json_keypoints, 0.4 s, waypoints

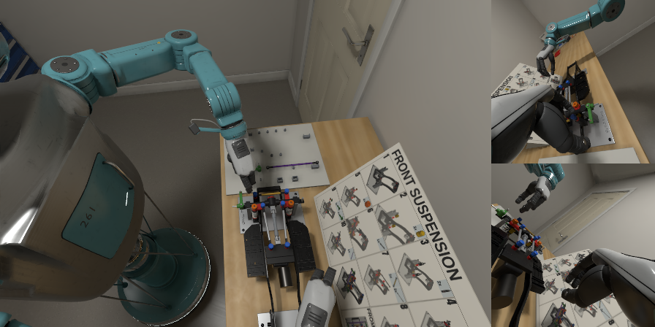R 631 -145 145, 35 45 -82, 29 79 55, 12, tips 15 33 124, 21 60 125, 4 60 125. L 454 108 143, -1 -1 -100, -50 87 0, 35, tips 15 -12 124, 15 -81 125, 6 -43 74. Base. Camera 507 -228 732, -7 55 -83, 100 4 -6
{"right": {"points": [589.1, -198.2, 244.0, 626.3, -157.2, 136.4, 635.5, -132.0, 153.9], "thumb": [14.8, 32.8, 124.3], "index": [21.5, 59.7, 125.1], "middle": [4.1, 60.1, 125.0]}, "left": {"points": [455.5, 108.9, 263.1, 440.3, 132.1, 143.1, 467.7, 84.3, 143.1], "thumb": [14.7, -12.3, 124.4], "index": [15.1, -81.3, 125.4], "middle": [6.0, -43.4, 74.1]}, "base": [0.0, 0.0, 0.000]}

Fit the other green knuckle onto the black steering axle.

{"right": {"points": [589.1, -198.1, 244.0, 626.4, -157.1, 136.3, 635.5, -132.0, 153.8], "thumb": [15.0, 32.9, 123.8], "index": [21.5, 59.9, 125.2], "middle": [4.1, 60.3, 125.1]}, "left": {"points": [464.8, 155.6, 253.8, 441.1, 170.5, 133.9, 486.8, 139.0, 133.7], "thumb": [14.8, -12.1, 124.4], "index": [15.1, -81.5, 125.5], "middle": [6.0, -43.5, 74.2]}}
